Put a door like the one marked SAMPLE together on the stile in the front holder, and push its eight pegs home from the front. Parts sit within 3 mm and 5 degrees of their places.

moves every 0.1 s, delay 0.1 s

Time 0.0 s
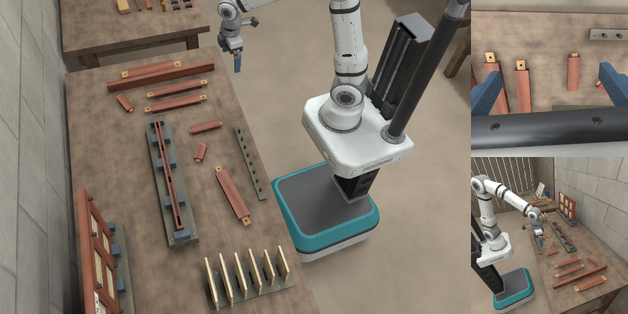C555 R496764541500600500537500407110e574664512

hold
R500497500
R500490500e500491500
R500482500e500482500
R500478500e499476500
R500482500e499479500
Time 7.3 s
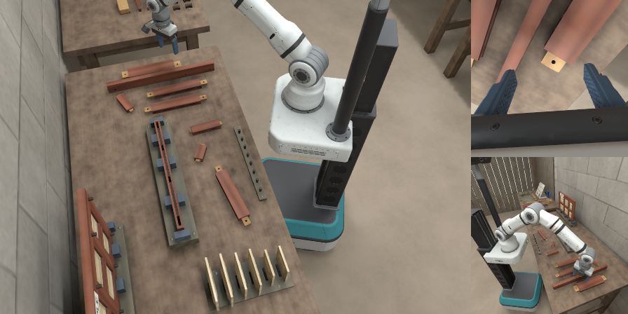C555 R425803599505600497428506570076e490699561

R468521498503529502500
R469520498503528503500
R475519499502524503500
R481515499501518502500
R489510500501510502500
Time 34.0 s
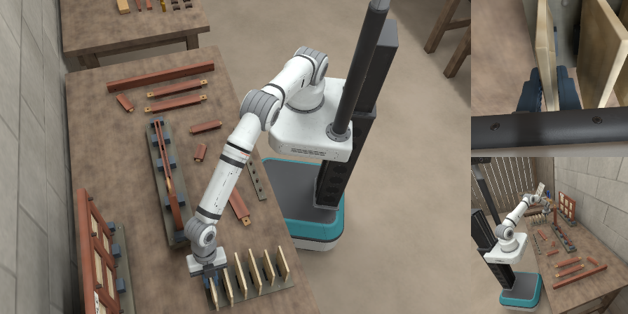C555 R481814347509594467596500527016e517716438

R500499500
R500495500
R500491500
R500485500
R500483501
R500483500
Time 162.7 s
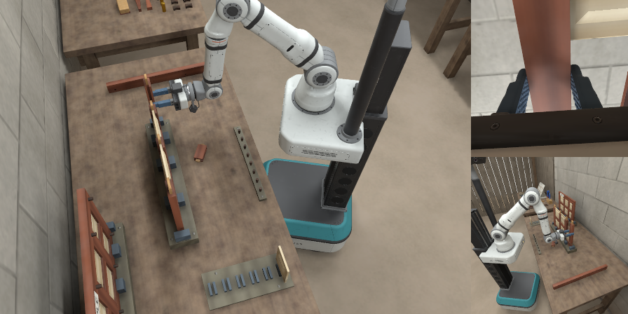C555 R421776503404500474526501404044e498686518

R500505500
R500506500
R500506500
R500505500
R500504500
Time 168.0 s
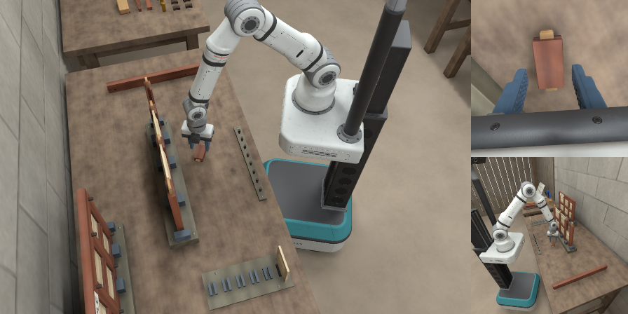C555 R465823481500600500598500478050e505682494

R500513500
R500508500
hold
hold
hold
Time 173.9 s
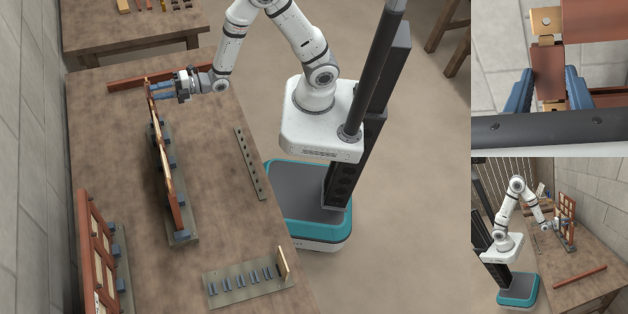C555 R428754490403500474500600500035e519668510

R500505500
R500505500
R500505500
hold
hold
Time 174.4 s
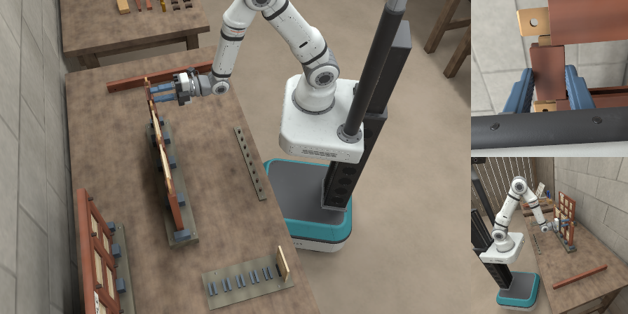C555 R428757490403500474500600500035e516670509

hold
R500506500
R500514500
R500527500
R500536500
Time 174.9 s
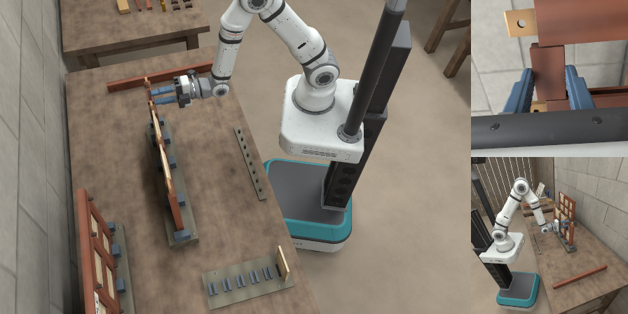C555 R428762490403500474500600500035e512673509

R500541500
R500540500
R501532500
R501521500
R501510500
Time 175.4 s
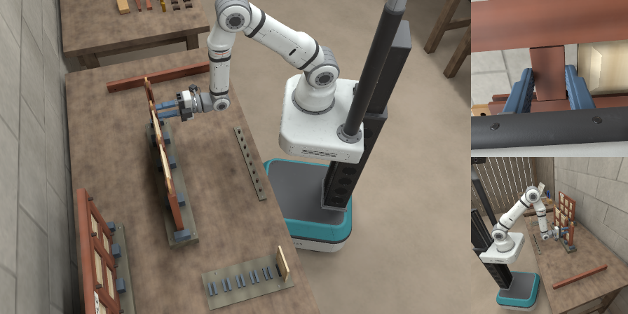C555 R428779490403500474500600500035e497688507

hold
hold
hold
R500501500
R500502500
R500504500
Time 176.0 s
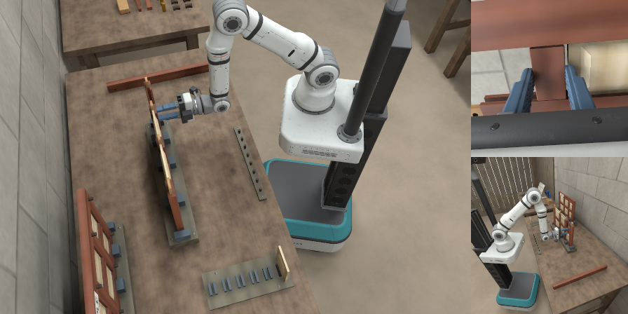C555 R428781490403500474500600500035e496689507

R500505500
R500505500
R500505500
R500505500
R500505500
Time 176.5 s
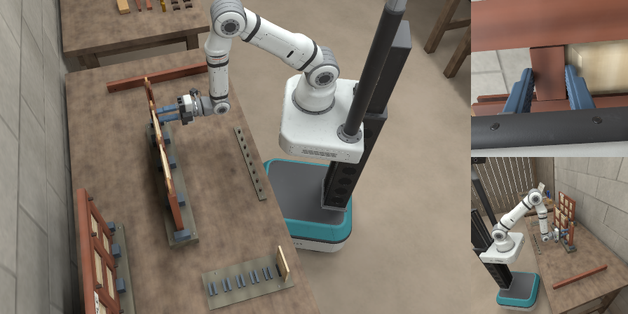C555 R428783490403500474500600500035e495691506

R500504500
R500500500
hold
hold
hold
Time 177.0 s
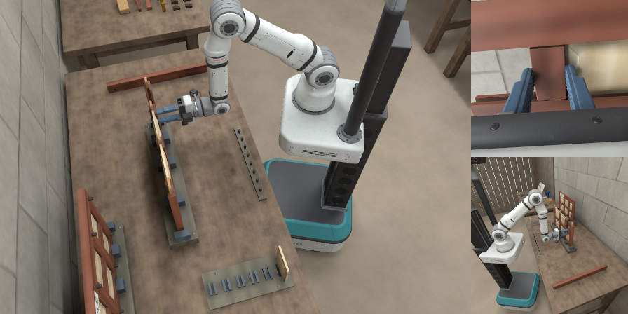C555 R428784490403500474500600500035e494691506

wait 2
R500499500500500500510
R500499500500500500506
hold
R500501500
hold
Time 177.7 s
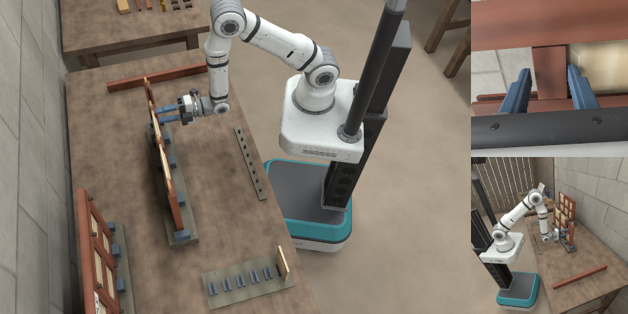C555 R428783490403500474500600500041e495691506

R503501501
R507500501
R515501499499499498500
R524501493499498494489
R533503479499495488500
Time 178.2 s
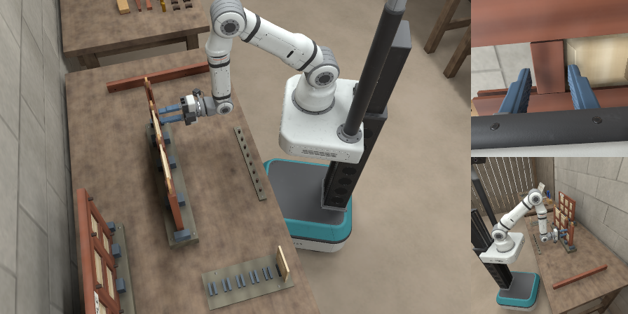C555 R434784489404503473503600499041e496690506

R538505465498492482500
R542507452498490477500
R543508445499490475500
R544507441500490474500
R545507441500490475500
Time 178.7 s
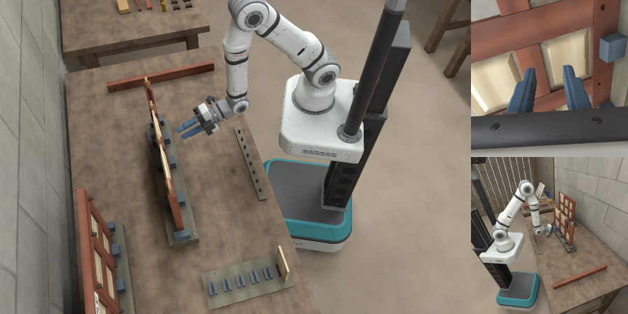C555 R454787466417536459540592500030e514674494

R545507442501490476500
R545507443502491477500
R544506443504491478500
R545506443505492479500
R544505443506493480500
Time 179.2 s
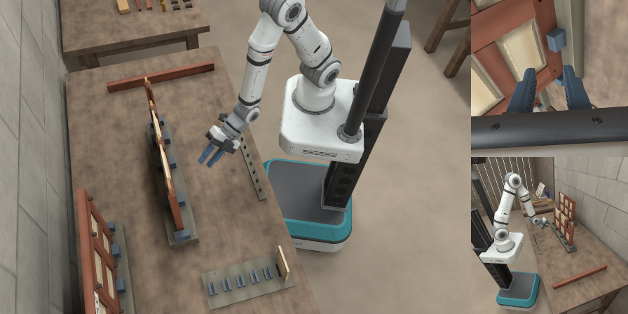C555 R477791437444566451571569512030e534665485

R544505443507494480500
R544505444509495481500
R544505444510496482500
R545505444511497483500
R544505444512499484500
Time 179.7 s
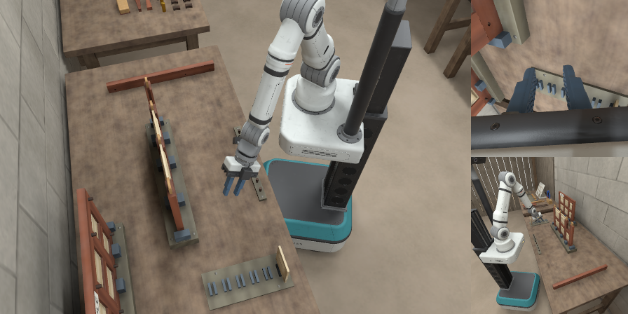C555 R499794409472587459588541526030e545665475

R544504445513500486500
R545504445513501488500
R543504446514501489500
R541504447514502490500
R540504448514503491500
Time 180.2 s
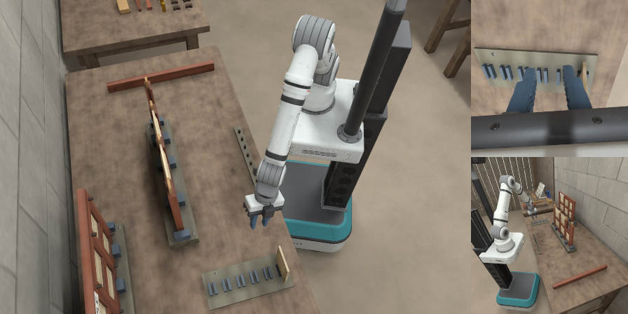C555 R521795382491598482594514531030e551675456

R539504451513504492500
R533504460511504494500
R524505470508503496500
R514504483
R506503492501500498500
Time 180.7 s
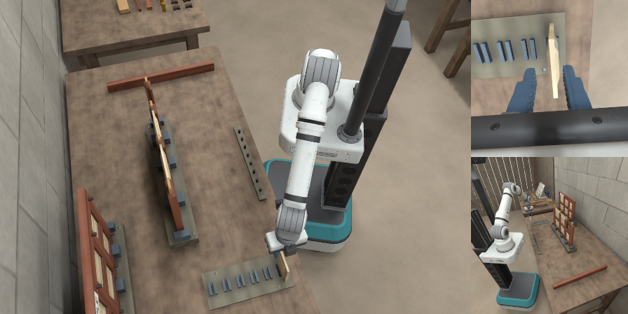C555 R536798363499600500596501527030e555690440

R501502498500500499500
hold
hold
hold
hold
R500506500
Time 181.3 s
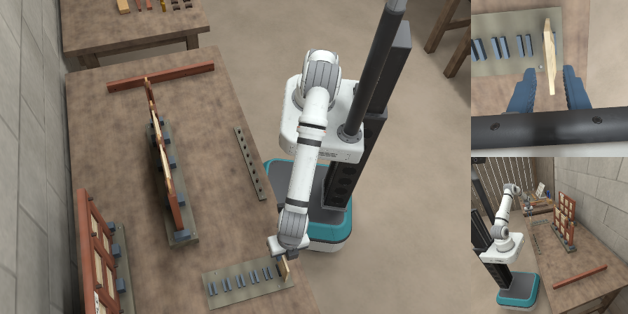C555 R536798363500600500596500527030e555691440

R500513500
R500522501
R500527500
R500527501
R500524500
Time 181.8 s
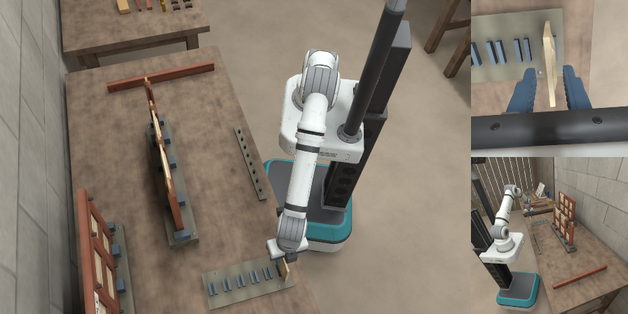C555 R536807363500600500596500527030e554696436

R500516500
R500510500
R500504500
hold
hold
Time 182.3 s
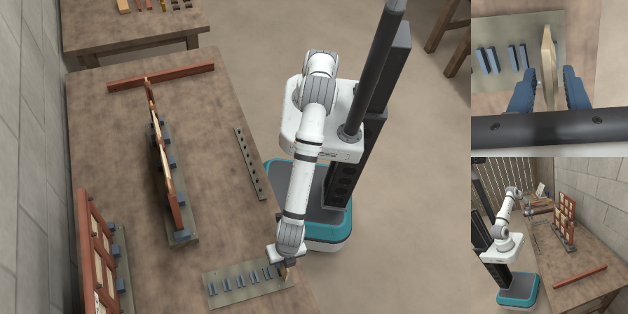C555 R536814363500600500596500527030e554698434

R500500500500501500478
hold
R500500500500500500500
hold
hold
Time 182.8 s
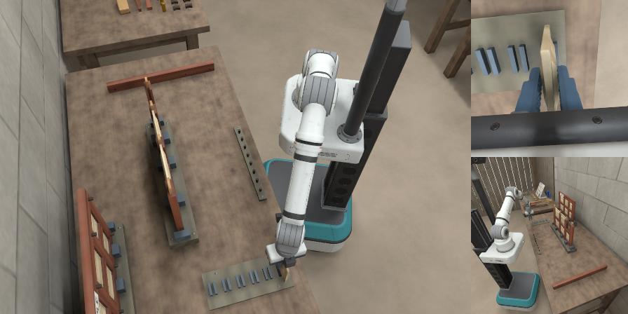C555 R536814363500600500596500526016e554698434

hold
R500497501
R500494501
R500488500
R500484500
R500482500
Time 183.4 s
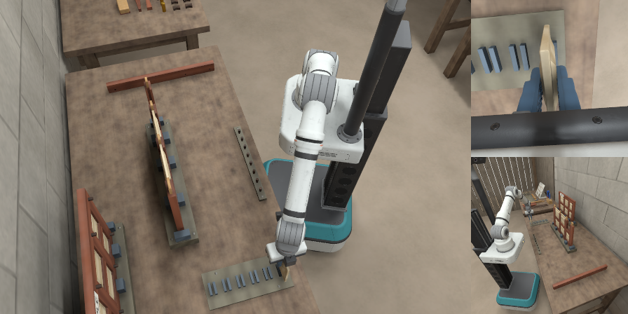C555 R536810363500600500596500526015e554696436

R500486500
R500491500
hold
R500498500
hold
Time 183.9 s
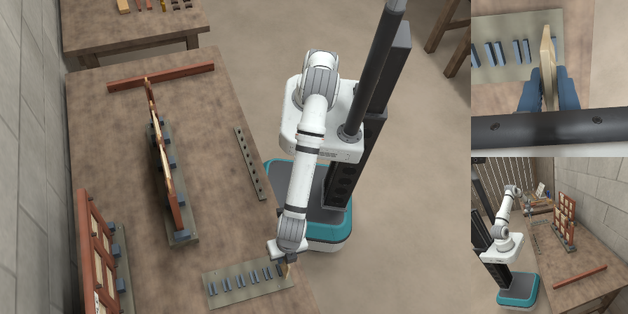C555 R536806363500600500596500526015e555694437

hold
R496497506501500500500
R490492513502499500500
R480485525503499499500
R473479536504498498500
R467474544505498497500
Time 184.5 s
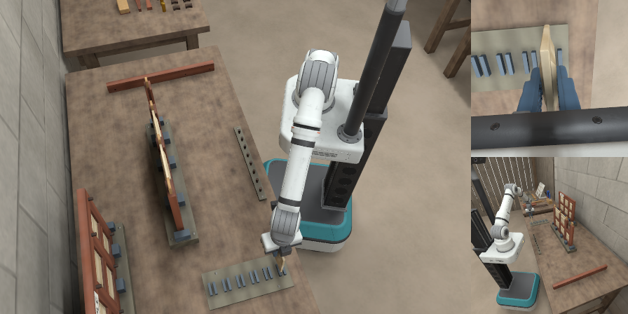C555 R529801372501600503596498528015e551688443

R464472548505498498500
R462471549504498498500
R463471549504498497500
R463471549504499497500
R462472549503500498500
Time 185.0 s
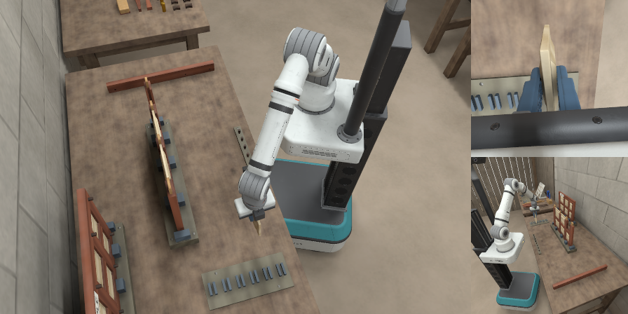C555 R511786396506599510595491530015e543676458

R462471549502500498500
R462471549501500498500
R462471548501501498500
R462472548500501498500
R462471547499501499500
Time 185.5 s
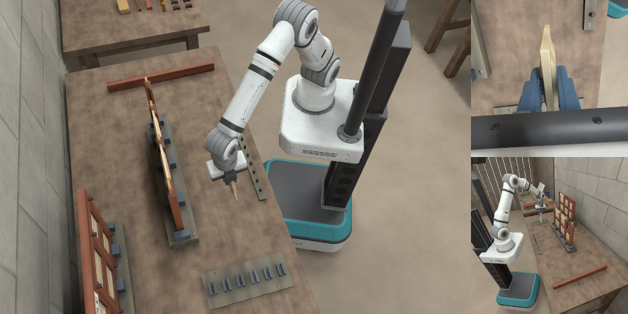C555 R492772421510599511595488529015e538667475

R462471547499502499500
R462471548499502500500
R461472548499502500500
R461472547498501501500
R462471547498501501500
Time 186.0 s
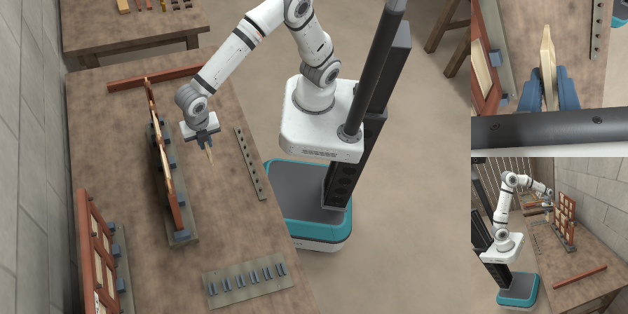C555 R473758445511599507596488527015e536663490

R462471547498502502500
R461472547498502502500
R461472547498501503500
R461472547498501503500
R461472547498500504500
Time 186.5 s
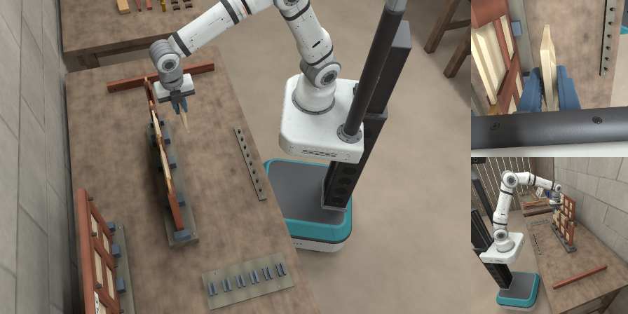C555 R453744469507600502597493525015e533661501

R461473547498500504500
R461474543499500504500
R462477538499500504500
R466485526500499503500
R470493514500500503500
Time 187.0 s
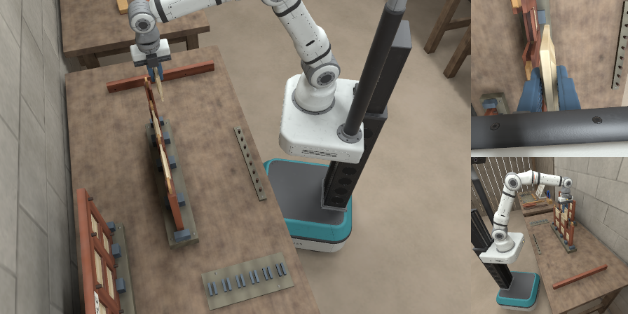C555 R434732489501600499597499526015e525665507

R478500503
R485504498500500501500
R493505498
R498504499
R500502500
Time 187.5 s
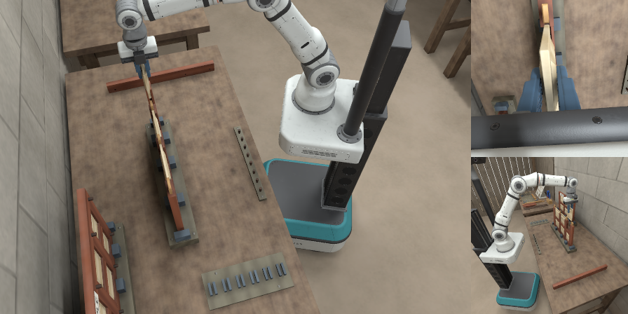C555 R427733489500600500597500526015e519668507

hold
hold
R500500500
R501502500
R500504499
R500505499
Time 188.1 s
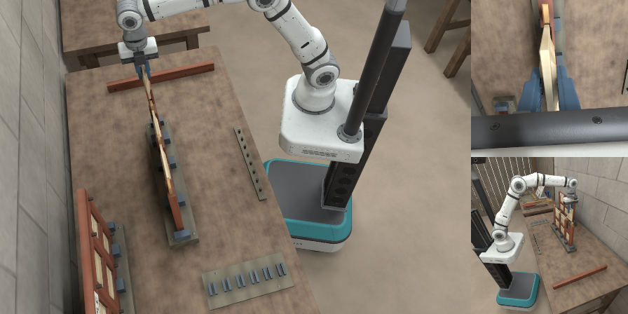C555 R428734489499600500597501526015e519668507

R500505500
R501505501
R501505500
R500505500
R500505500
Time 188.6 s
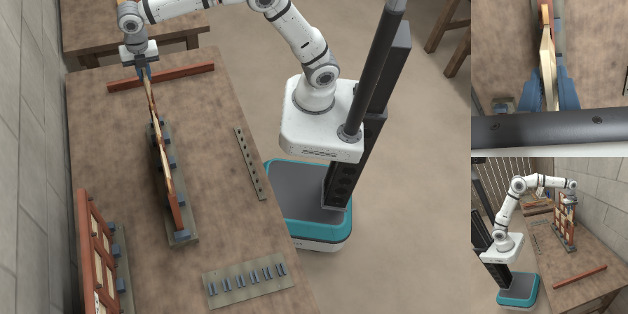C555 R428737489499600500597501526015e518668507

R500506500
R500506500
R500505500
R500505500
R501505500
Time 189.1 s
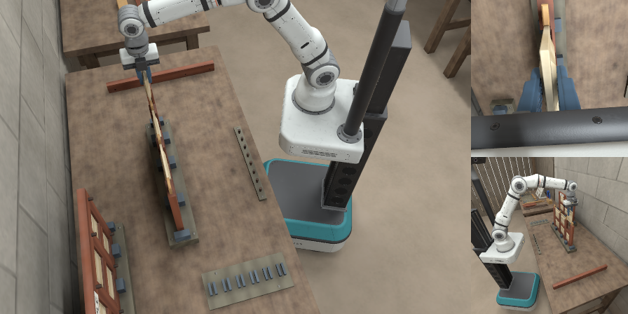C555 R427740489499600500597501526015e518669507

R501506500
R500505500
R500505500
R500505500
hold
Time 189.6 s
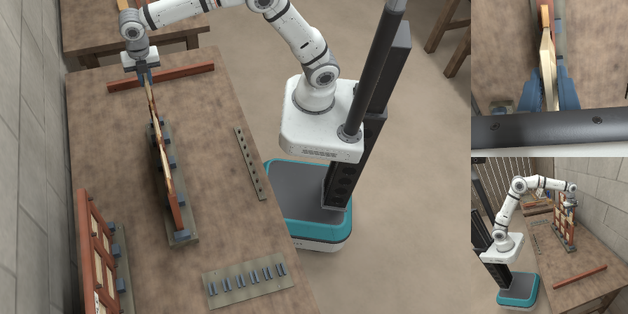C555 R427743489499600500597501526015e518669506

hold
hold
R500505500
R500512500
R500522500
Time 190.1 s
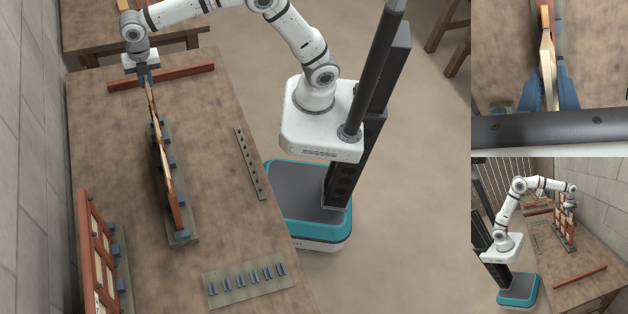C555 R427745489499600500597501526015e517669506

R500529500
R501534500
R501533500
R501526500
R500517500
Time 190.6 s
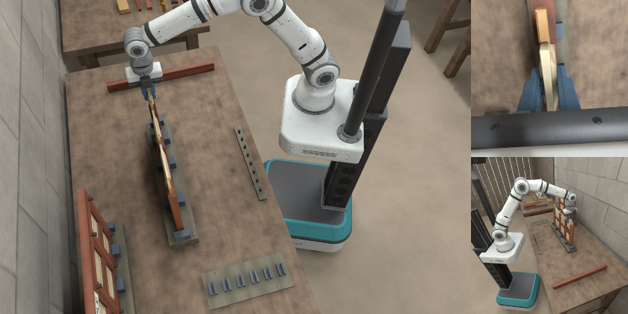C555 R427761489500600500597500526015e514672506

R500507500
hold
hold
hold
R500501500
R500502500
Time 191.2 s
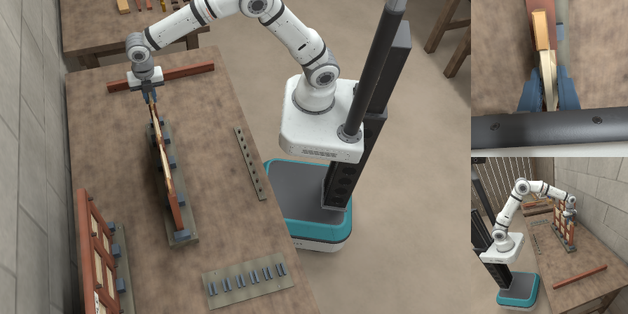C555 R427763489499600500597501526015e513672506

R500504500
R500505500
R500506500
R500505500
R500505500
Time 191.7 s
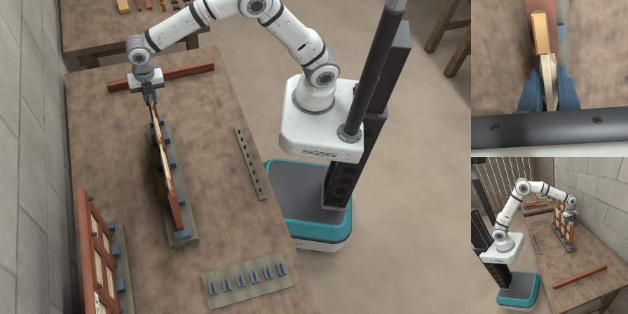C555 R427765489499600500597501526015e513673505

R501505500
R501504500
hold
R500500500
hold
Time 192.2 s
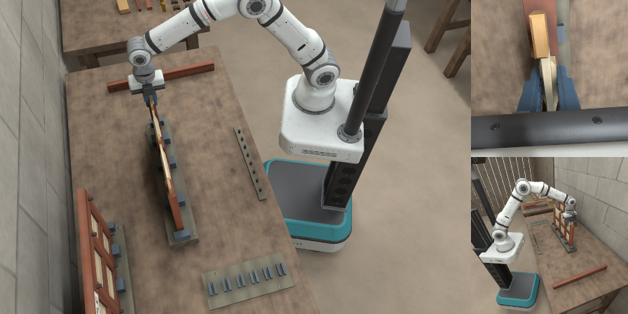C555 R427766489499600500597501526015e512673505

hold
hold
hold
hold
R500500500500500500513
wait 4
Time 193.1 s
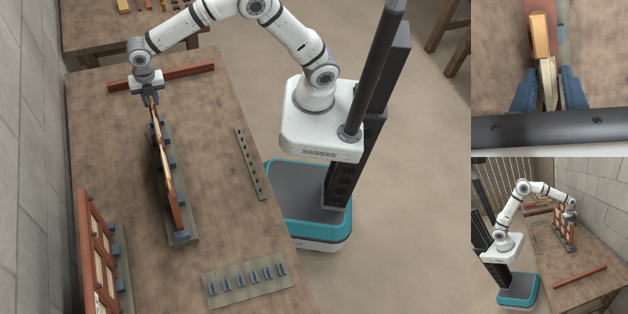C555 R427767489499600500597501526028e512673505

hold
R500496500
R500489500
R500477503500501500500
R500464507500503501500
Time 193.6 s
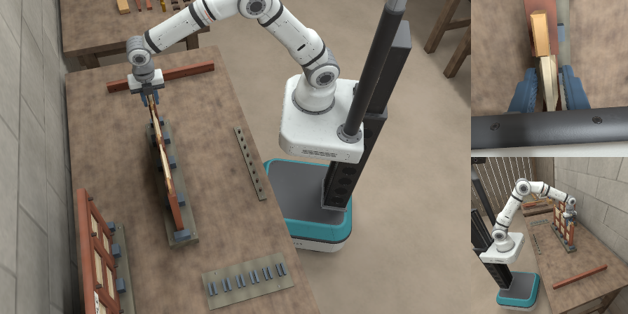C555 R427764489499600500597501526028e513672506

R498458517500507502510
R496458529499513504500
R494466543498518505500
R493476553498523506500
R493493556499525504500
